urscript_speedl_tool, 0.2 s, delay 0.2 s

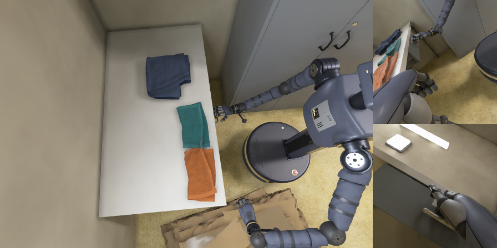R 164 1336 508, -87 35 -34, -32 -94 -12, 0, tips 64 96 79, 23 80 105, 5 84 111, -13 79 106, -31 69 91. L 302 1257 -58, -1 99 11, 13 11 -99, 52, tips 15 -13 125, 21 -80 125, 4 -81 126, -12 -81 121, -28 -83 110. Base. Camera 2025, -2 94 33, 100 2 0

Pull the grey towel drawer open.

speedl(in_tool([-0.001, -0.028, 0.016, 0.00, 0.00, 0.00]), a=5) # right
rq_move(255) # right
set_thumb([0.000, 0.000, 0.000]) # right
set_index([0.000, 0.000, 0.000]) # right
set_middle([0.000, 0.000, 0.000]) # right
set_ring([0.000, 0.000, 0.000]) # right
set_little([0.000, 0.000, 0.000]) # right
speedl(in_tool([0.000, 0.000, 0.000, 0.00, 0.00, 0.00]), a=5) # left
rq_move(117) # left
set_thumb([0.000, 0.000, 0.000]) # left
set_index([0.000, 0.000, 0.000]) # left
set_middle([0.000, 0.000, 0.000]) # left
set_ring([0.000, 0.000, 0.000]) # left
set_little([0.000, 0.000, 0.000]) # left
set_base([0.000, 0.000, 0.00])
